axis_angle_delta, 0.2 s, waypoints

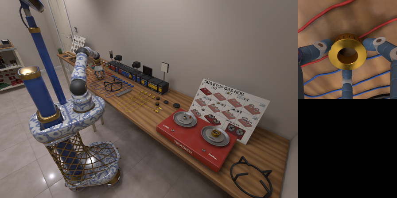R 381 516 22, 1 1 -100, 65 -76 0, 52, tips 0 -34 146, 30 17 146, -29 16 147. Base. Camera -75 -1006 731, 50 66 -56, 80 -60 1

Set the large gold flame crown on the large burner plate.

position: -0.1 -0.1 0.0; gripper: 3.7; thumb: 0.0 1.2 -0.4; index: -1.6 -0.9 -0.6; middle: 1.7 -0.9 -0.7
base: 0.0 0.0 0.0
